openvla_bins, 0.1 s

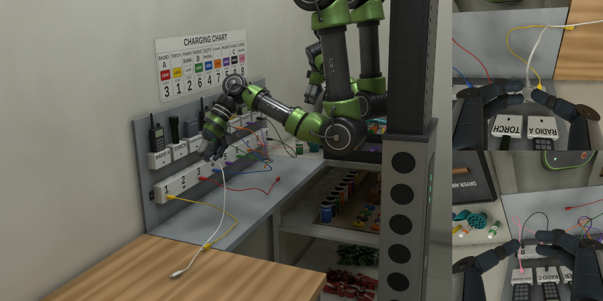R 358 -196 1951, -14 92 38, -49 27 -83, 21, tips 0 -19 130, 12 19 130, -12 18 130. L -53 31 1434, -19 86 47, -59 28 -76, 10, tips 0 13 128, 12 -14 130, -12 -12 131. Base. Camera 646, -6 -96 -27

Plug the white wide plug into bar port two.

128 128 128 128 128 128 43 128 128 128 128 128 128 128 128 128 131 138 142 129 130 124 0 128 128 128 128 128 128 128 128 128 128 128 128
